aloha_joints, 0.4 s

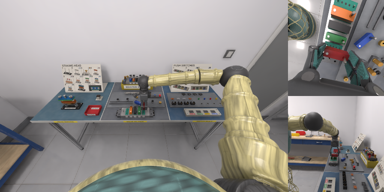R joints 98 41 74 113 -90 -78 -9, 671 -107 92, 2 0 -100, 99 -17 2, 68. Torso joints 687. Head -10 42. Camera 132 -15 684, 73 -13 -67, -17 -99 0
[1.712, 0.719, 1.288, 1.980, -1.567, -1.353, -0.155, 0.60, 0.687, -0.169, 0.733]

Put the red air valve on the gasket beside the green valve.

[1.689, 0.717, 1.265, 1.997, -1.596, -1.325, -0.141, 0.55, 0.685, -0.169, 0.733]
